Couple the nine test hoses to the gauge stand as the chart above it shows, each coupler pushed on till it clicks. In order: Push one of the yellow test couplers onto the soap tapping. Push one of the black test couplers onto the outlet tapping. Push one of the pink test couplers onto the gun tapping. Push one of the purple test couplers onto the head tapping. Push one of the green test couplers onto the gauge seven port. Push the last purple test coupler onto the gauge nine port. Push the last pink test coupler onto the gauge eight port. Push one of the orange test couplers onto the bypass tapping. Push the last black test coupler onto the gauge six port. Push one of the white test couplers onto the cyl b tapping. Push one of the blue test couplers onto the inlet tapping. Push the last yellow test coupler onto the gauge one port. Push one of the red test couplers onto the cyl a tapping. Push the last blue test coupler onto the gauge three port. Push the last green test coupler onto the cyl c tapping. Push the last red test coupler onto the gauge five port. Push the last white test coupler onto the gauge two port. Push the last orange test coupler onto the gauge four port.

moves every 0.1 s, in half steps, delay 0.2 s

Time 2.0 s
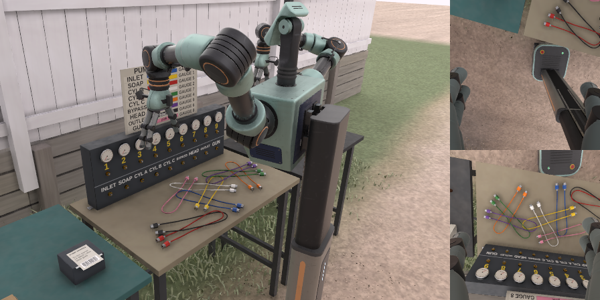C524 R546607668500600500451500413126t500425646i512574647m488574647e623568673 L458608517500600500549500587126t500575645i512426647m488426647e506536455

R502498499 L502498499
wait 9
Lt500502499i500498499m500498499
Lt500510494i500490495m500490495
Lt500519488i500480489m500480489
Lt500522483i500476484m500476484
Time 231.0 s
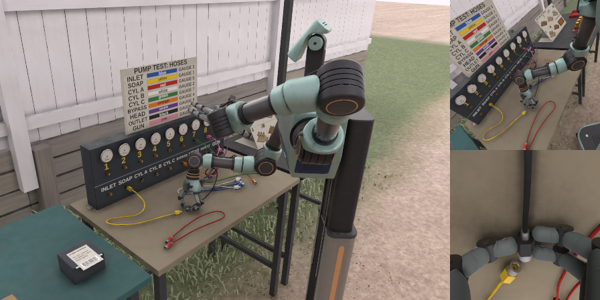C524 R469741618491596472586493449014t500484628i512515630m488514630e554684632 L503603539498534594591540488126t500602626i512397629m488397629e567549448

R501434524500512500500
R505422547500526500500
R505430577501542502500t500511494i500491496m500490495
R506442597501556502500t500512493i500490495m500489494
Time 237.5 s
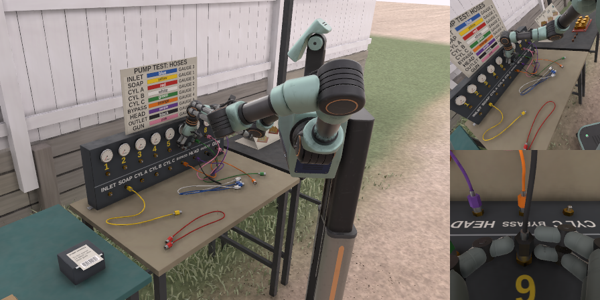C524 R458701704479596516438500421023t500479630i512519631m488518631e547658678 L503603539498534594591540488126t500602626i512397629m488397629e567549448

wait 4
R503496500
hold
hold
hold
R518484488
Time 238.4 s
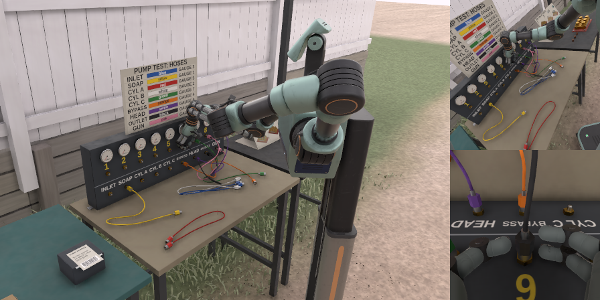C524 R458701704479596516438500421028t500477630i512522631m488522631e547658678 L503603539498534594591540488126t500602626i512397629m488397629e567549448

R534468475500504500500
R551456467498518501500
R562450466497532502500
R569462471495546504500
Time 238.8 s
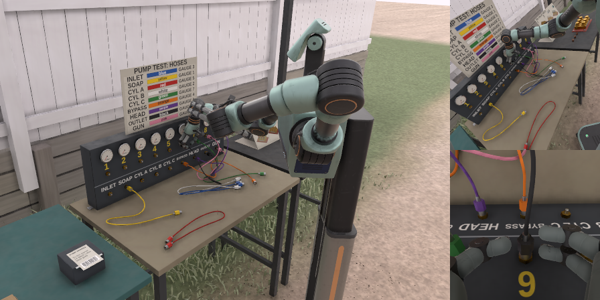C524 R462697701479596517436500423028t500477630i512522631m488522631e551657681 L503603539498534594591539488126t500602626i512397629m488397629e567549448

R571480477494556505500
R566496481492560506500
R560504483492562506500
R556514484495566507500
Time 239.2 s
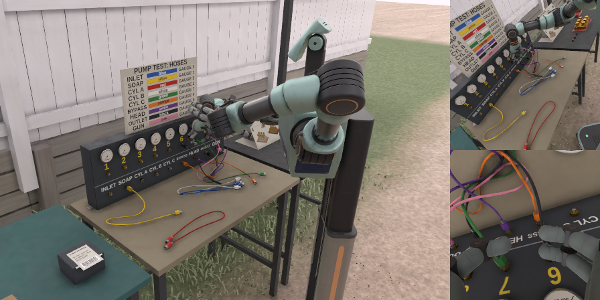C524 R476691696482596521414495450028t500477630i512522631m488522631e563648690 L503603539498534594591540488126t500602626i512397629m488397629e567549448

R553524483496570508500
R552530485496570508500
R550534486499572508500
R546536487501572507500
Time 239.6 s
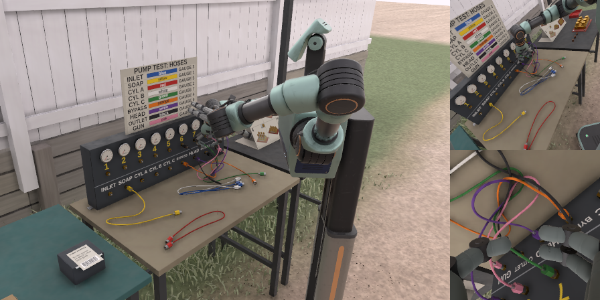C524 R487695692488596526401489496028t500477630i512522631m488522631e571638696 L503603539498534594591540488126t500602626i512397629m488397629e566549448

R543536486502572509500
R546536487502572509500
R546536487503570508500
R547538485505572506500
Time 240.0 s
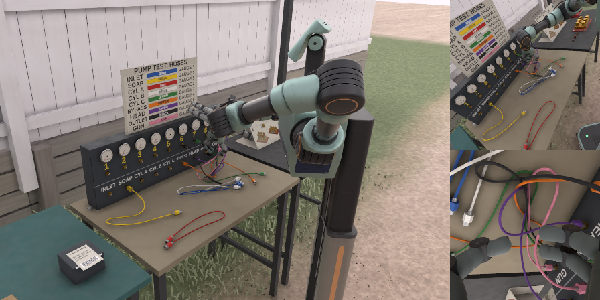C524 R497703689497595530413482546028t500477630i512522631m488522631e575643694 L503603539498534594591540488126t500602626i512397629m488397629e566549448

R547538485508570507500
R550542486509570505500
R556546484508572504500
R558548482508568504500
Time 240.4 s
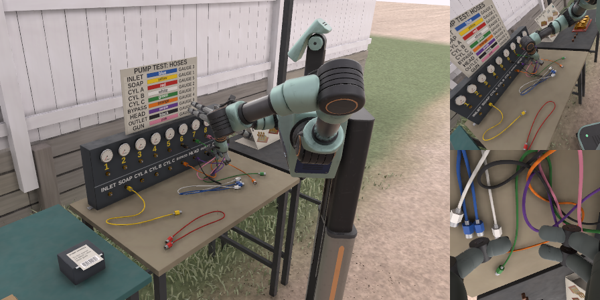C524 R507712687509594533449476582028t500477630i512522631m488522631e578652688 L503603539498534594591540488126t500602626i512397629m488397629e566548448

R559548484507560502500
R552542485506546501500
R540532489503530500500
R521516494501514502500
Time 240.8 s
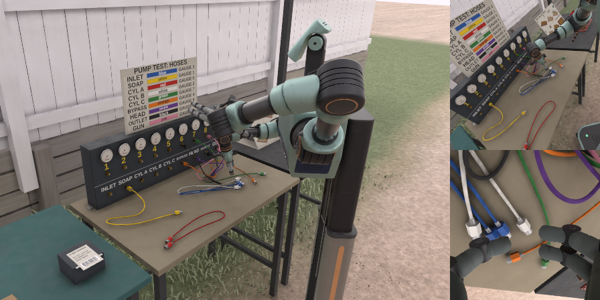C524 R519722683522593531492470595028t500477630i512522631m488522631e583660682 L503603539498534594591540488126t500602626i512397629m488397629e566548448

R509504498
hold
hold
B500501500
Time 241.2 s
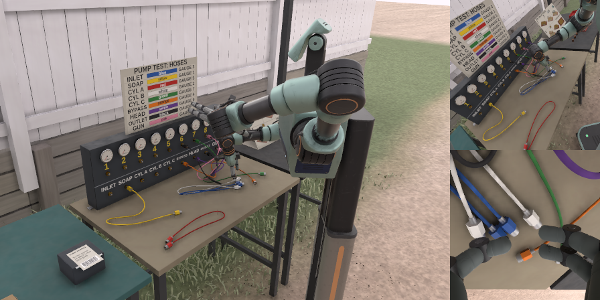C524 R523726682524592530501469595028t500477630i512522631m488522631e586662680 L503603539498534594591540488126t500602626i512397629m488397629e566548448

R502498499 B501509500
B502523500
B502533500
B501530500
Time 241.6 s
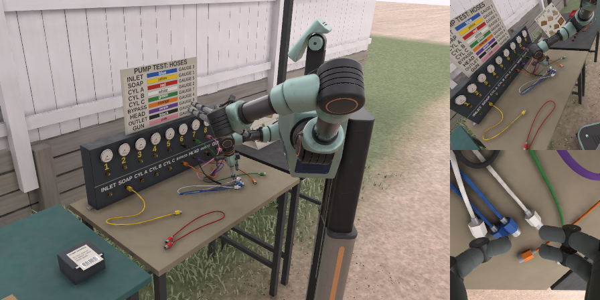C524 R523726681524593529501470595028t500477630i512522631m488522631e586662679 L503603538498535594591540488126t500602626i512397629m488397629e566548447

B501518500
hold
hold
hold
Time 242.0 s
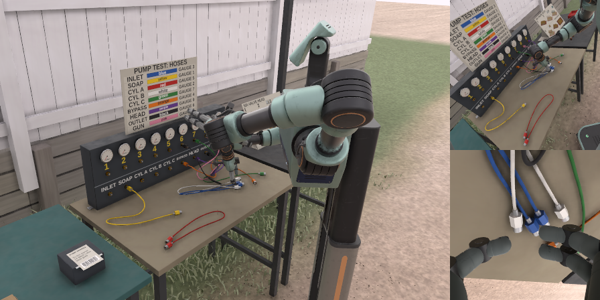C524 R522724666524592531501468595028t500477630i512522631m488522631e585662667 L502603522498533594591540488126t500602626i512397629m488397629e565549435

hold
hold
hold
hold
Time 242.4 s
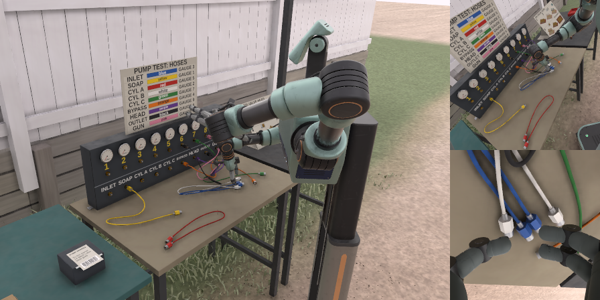C524 R522726671524593529501470595028t500477630i512522631m488522631e585662668 L502603529498535594591540487126t500602626i512397629m488397629e565548436

hold
hold
R505510506
R510518503
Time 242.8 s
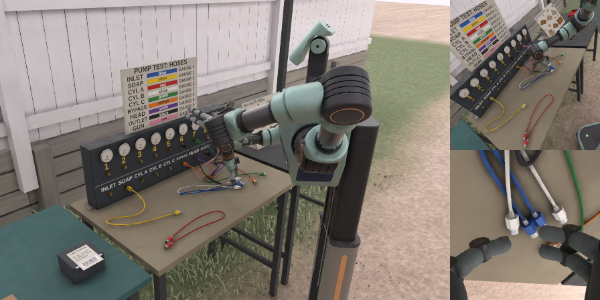C524 R522725669524592530501469595028t500477630i512522631m488522631e585662668 L502603526498534594591540488126t500602626i512397629m488397629e565549436

R514528499500498500500
R517536499
R514542499
R508542501
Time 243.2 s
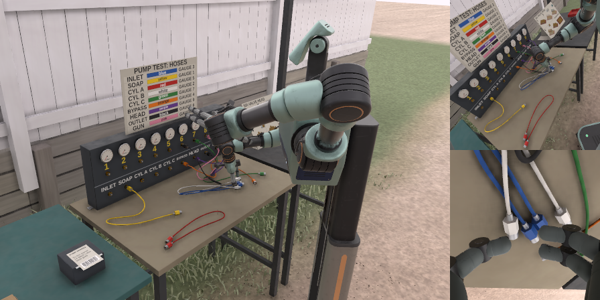C524 R524730670524592529500470595028t500477630i512522631m488522631e586663666 L502603527498534594591540488126t500602626i512397629m488397629e565548436

R503534500
R502524499
R501512489496498501500t500500499
R502506480490498500500
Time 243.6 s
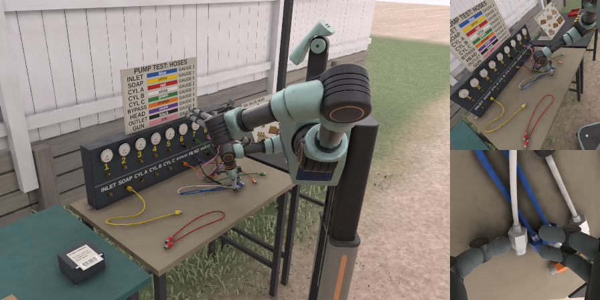C524 R525739670524592529500470595028t500477630i512522631m488522631e588668661 L502603527498534594591540488126t500602626i512397629m488397629e565548436

R506506475482500499500
R504508476474502500500m500499501
R503510485472502500500
R502508493473500501500
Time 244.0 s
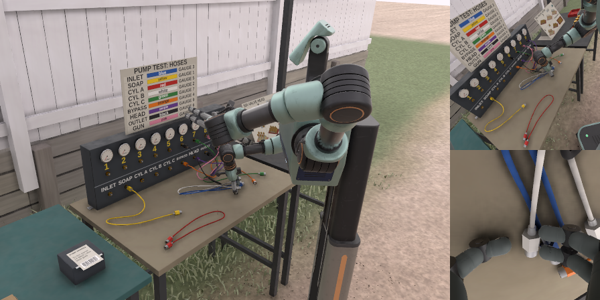C524 R525740665524595519500481598028t500477629i512522631m488522630e588667661 L502603526498534594591540488126t500602626i512397629m488397629e565548436

R505506496481500502500
Rt500505500i500495500m500497501
hold
Ri500495500
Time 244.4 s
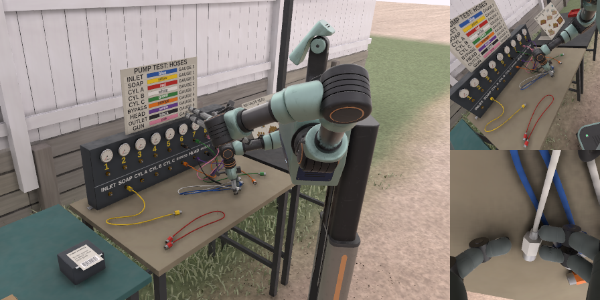C524 R524740664524597508499492600028t500477629i512522631m488522629e587664665 L502603526498534594591540488126t500602626i512397629m488397629e565548436

Rt500503500i500495500
Ri500495500
Rt500502500i500495500m500501501
Rt500502500i500495500
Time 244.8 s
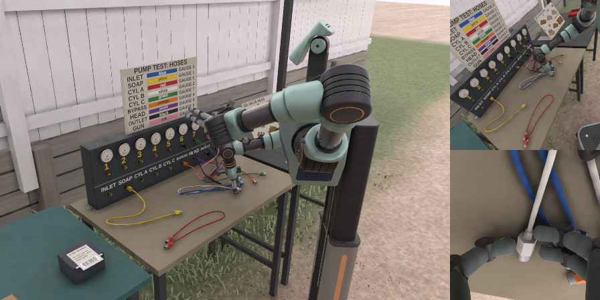C524 R524740664524597508499491600020t500482629i512516631m488522629e587664665 L502603526498534594591540488126t500602626i512397629m488397629e565548436

Rt500500501i500499500
Rt500503498i500496498m500496500
Rt500509494i500492495m500491497
Rt500513491i500489493m500487496
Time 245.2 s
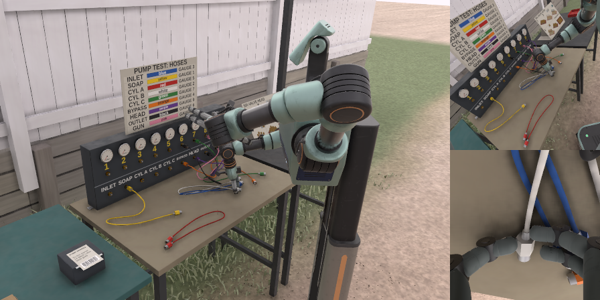C524 R524740664524597508499492600018t500483630i512513631m488523629e587664665 L502603526498534594591540488126t500602626i512397629m488397629e565548436

Rt500510493
Rt500510494i500489494
Rt500511493i500488494
Rt500511493m500490498
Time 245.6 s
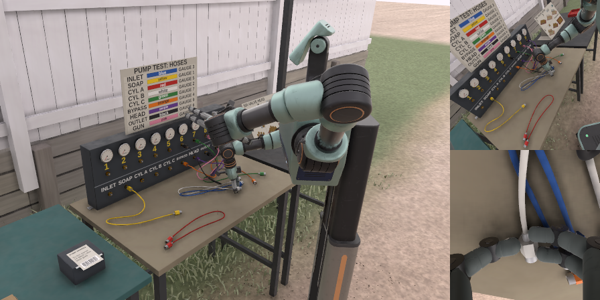C524 R524740664524597509499491600011t500487627i512511629m488519627e587663665 L502603526498534594591540488126t500602626i512397629m488397629e565548436

Rt500512493
hold
hold
hold
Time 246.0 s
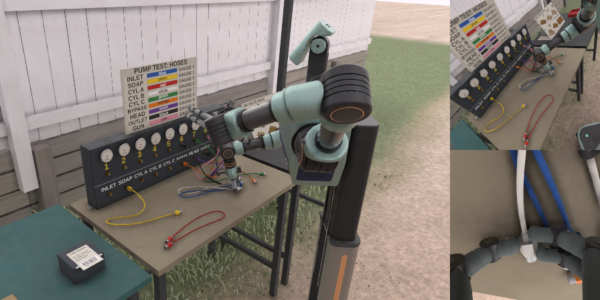C524 R525740664524597509499491600011t500487628i512511630m488518628e587663665 L502603526498534594591540488126t500602626i512397629m488397629e565548436

R502488499t500512492i500487494m500489497
R494464499494496499500
R473440501496474501500
R453428499496450501500t500514491i500487493m500489496
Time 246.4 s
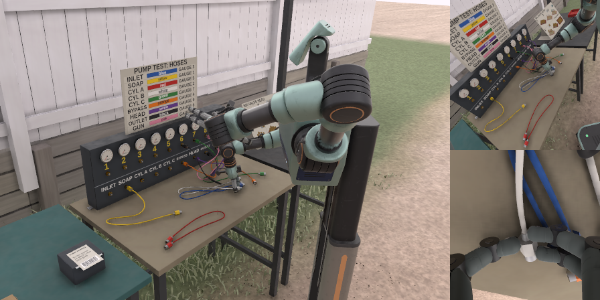C524 R524738663524597508499492600010t500487629i512510630m488518629e587663666 L502603526498534594591540488126t500602626i512397629m488397629e565549436

R441438496497434500500
R435456495497428500500
R434466494497426500500
R438470496498426501500
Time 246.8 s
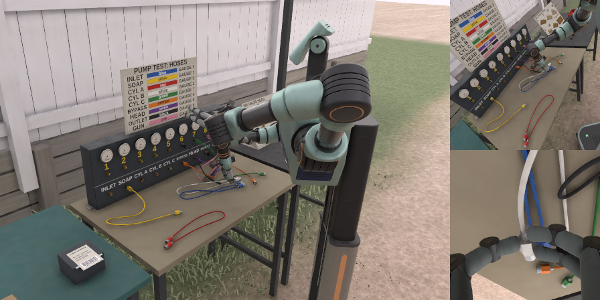C524 R514726664520597513462495592010t500486630i512509631m488517629e582661669 L502603527498534594591540488126t500602626i512397629m488397629e565548436

R438470496498426501500
R439470497499428498500
R433468497499428498500t500514491i500488493m500490496
R433468497500438500500
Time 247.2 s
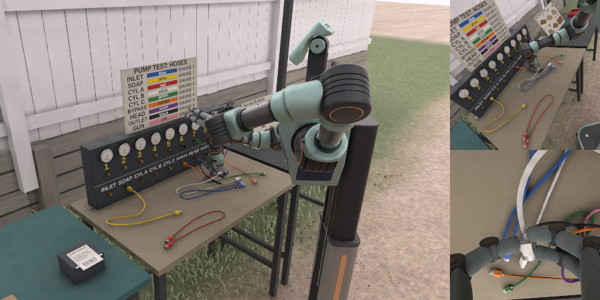C524 R499719663511597520420496560010t500486630i512509631m488517629e573668662 L502603527498534594591540488126t500602626i512397629m488397629e565548436

R441472496501452502500
R458480495500470500500t500513491
R478488497500486500500
hold
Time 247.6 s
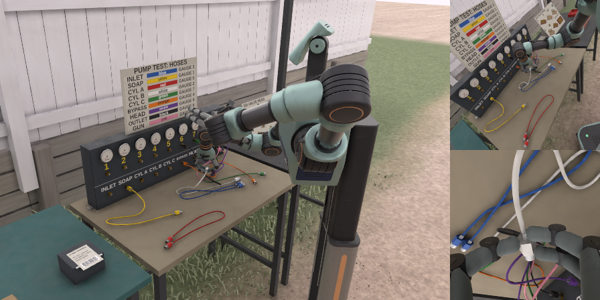C524 R486713662502597523403497523010t500486630i512509631m488517629e563672656 L502603527498534594591540488126t500602626i512397629m488397629e565548436

hold
Ri500489494m500491497
R503498500t500513492
hold
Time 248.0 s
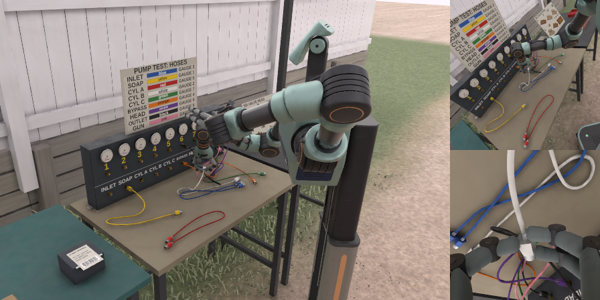C524 R484712662502597523402497520010t500486630i512509631m488517629e560673655 L502603527498534594591540488126t500602626i512397629m488397629e566549436

B504501500
B515504500
B527507500
Rt500512492 B531508500
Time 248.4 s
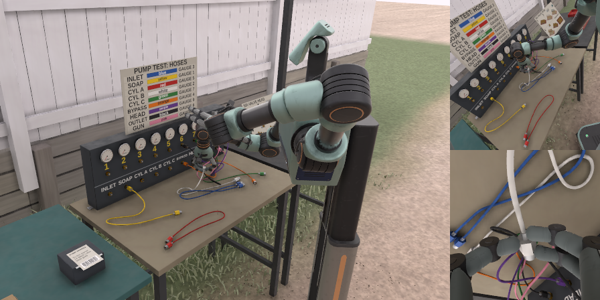C524 R483712662501597523402497520010t500486630i512509631m488517630e560672655 L501603527498534594591540488126t500602626i512397629m488397629e565549436

B525506500
Ri500490494m500492497
hold
hold
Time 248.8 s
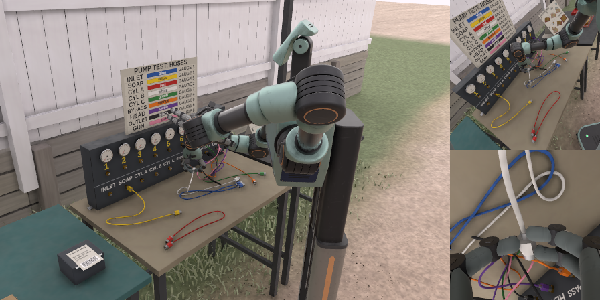C524 R470713659502597523402498520010t500486630i512509631m488517630e549672652 L487604523498534594591539488126t500602626i512397629m488397629e554548433

hold
hold
hold
hold
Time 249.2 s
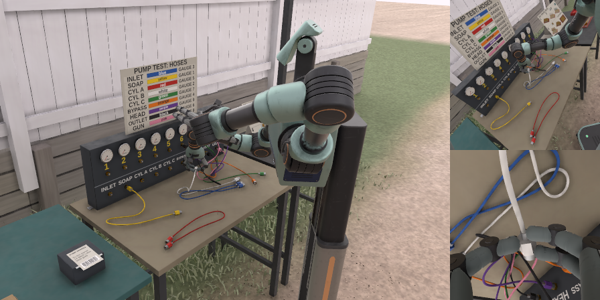C524 R474712660501597523402496520010t500486630i512509631m488517630e549672653 L493602524498534594591540488126t500602626i512397629m488397629e554549432

hold
hold
hold
R506496501 L507498499
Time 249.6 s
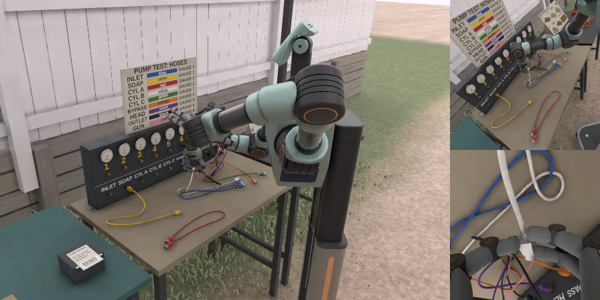C524 R471713659502597523402497520010t500486630i512509631m488517630e549672652 L489603524498534594591539488126t500602626i512397629m488397629e554549433

hold
R493502498
R483508498500492500500
R470514498500482500500
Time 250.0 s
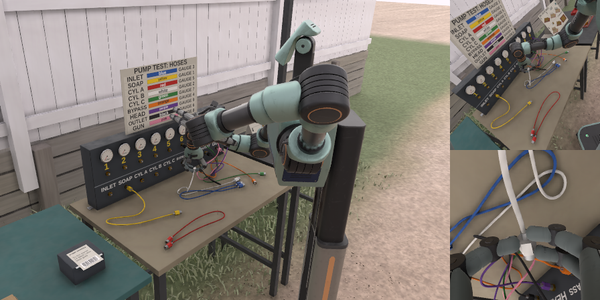C524 R472712660502597523402497520010t500486630i512509631m488517630e549672652 L490603524498534594591540488126t500602626i512397629m488397629e553549433

R455520498502466499500
R443526496502452499500
R439528494503442500500
R441528496503438500500
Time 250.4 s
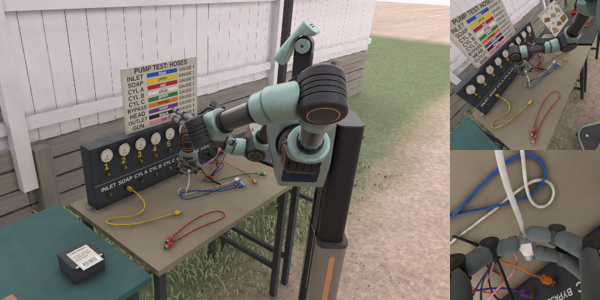C524 R462717659498597523400498496010t500486630i512509631m488517630e542675645 L490603524498534594591540488126t500602626i512397629m488397629e553549433

R440528499503436500500
R437528504503434500500
R436524515503442500500
R438518529501456502500
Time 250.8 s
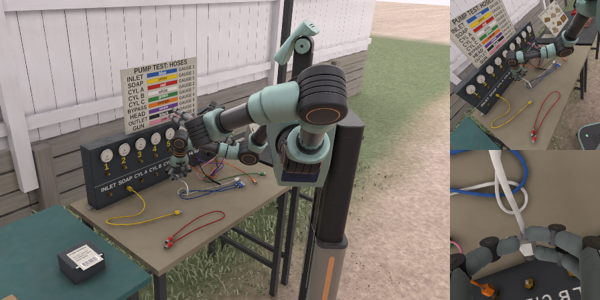C524 R450723659489597521410499457010t500486630i512509631m488517630e537676641 L489603524498534594591540488126t500602626i512397629m488397629e553549433

R450510530501474502500
R469504525501490502500
R487500513
R498498504
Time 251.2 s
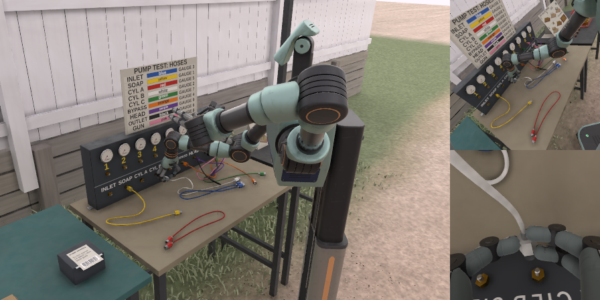C524 R438727664484597518425500434010t500486630i512509631m488517630e527672639 L489603524498534594591540488126t500602626i512397629m488397629e553549433

hold
L504498499
R500498500
R488498507501502502500
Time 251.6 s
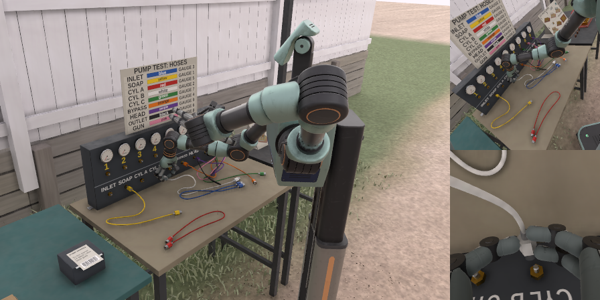C524 R437727665483597519425500434010t500486630i512509631m488517630e525671639 L490603524498534594591540488126t500602626i512397629m488397629e554549433

R477498513502502503500
R477496513
R484496512
R490496510501500502500
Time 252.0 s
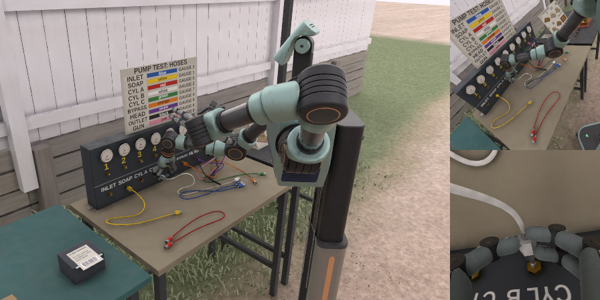C524 R433727667482596520425500434010t500486630i512509631m488517630e522669639 L490603524498534594591540488126t500602626i512397629m488397629e554548433

R492496509
R492498509
R490498510
R489498512
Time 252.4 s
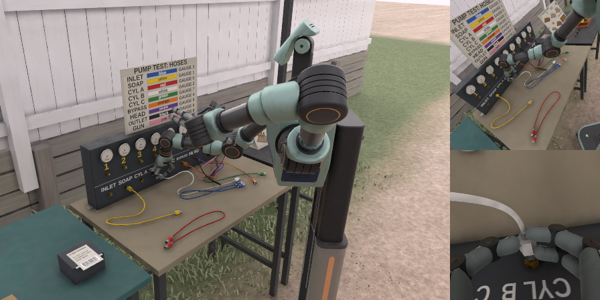C524 R430727669482596520425500434010t500486630i512509631m488517630e519667639 L490603524498534594591540488126t500602626i512397629m488397629e554549433

R486498514
R484496515
R484496518
hold
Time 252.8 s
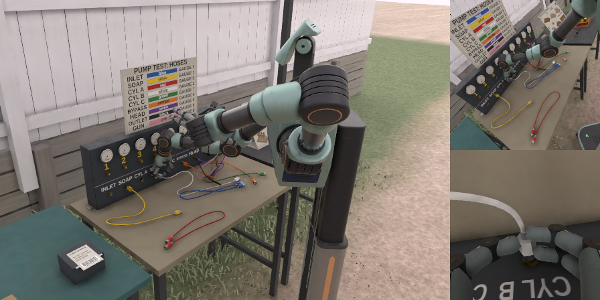C524 R429727670482596520425500434010t500486630i512509631m488517630e516665639 L490603523498534594591540488126t500602626i512397629m488397629e553548433

hold
R493496508
R500496503
R504496499
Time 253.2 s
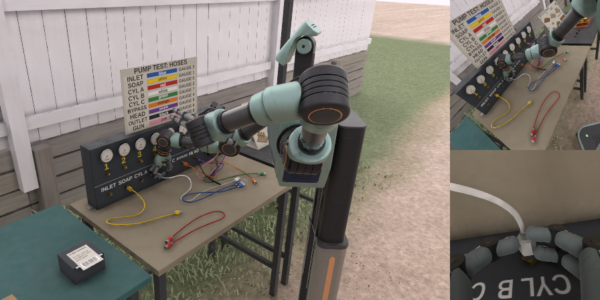C524 R429727671483596520425500434010t500486630i512509631m488516629e515664638 L490603523498534594591540488126t500602626i512397629m488397629e553548433

R509498495
R509498495
hold
hold
